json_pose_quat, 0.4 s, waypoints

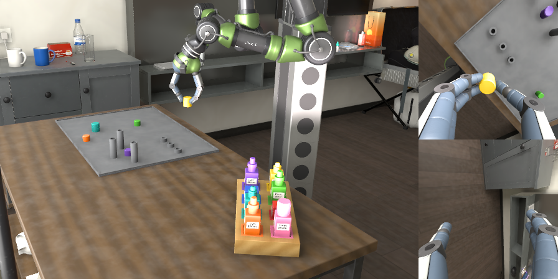R 224 -540 155, 26 -58 -77, 31 -71 63, 126, tips 0 -75 146, 12 74 147, -12 74 147. L 314 172 155, -1 1 -100, 95 -32 -1, 19, tips 0 19 145, 12 -17 146, -12 -18 147. Base. Camera 430 1627 574, -12 -92 -36, -99 12 2
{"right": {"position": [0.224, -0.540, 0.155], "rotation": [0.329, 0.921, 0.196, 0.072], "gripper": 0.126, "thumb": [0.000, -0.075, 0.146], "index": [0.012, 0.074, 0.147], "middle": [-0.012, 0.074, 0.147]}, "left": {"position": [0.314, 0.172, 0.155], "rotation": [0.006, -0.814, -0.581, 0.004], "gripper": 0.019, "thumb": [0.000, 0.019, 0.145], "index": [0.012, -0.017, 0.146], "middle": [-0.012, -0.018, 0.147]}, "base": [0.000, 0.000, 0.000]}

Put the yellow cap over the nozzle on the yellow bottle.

{"right": {"position": [0.224, -0.541, 0.155], "rotation": [0.328, 0.920, 0.201, 0.071]}, "left": {"position": [0.391, 0.287, 0.169], "rotation": [0.006, -0.713, -0.701, 0.004], "gripper": 0.005, "thumb": [0.000, 0.010, 0.142], "index": [0.012, -0.011, 0.144], "middle": [-0.012, -0.009, 0.144]}, "base": [0.000, 0.000, -0.001]}
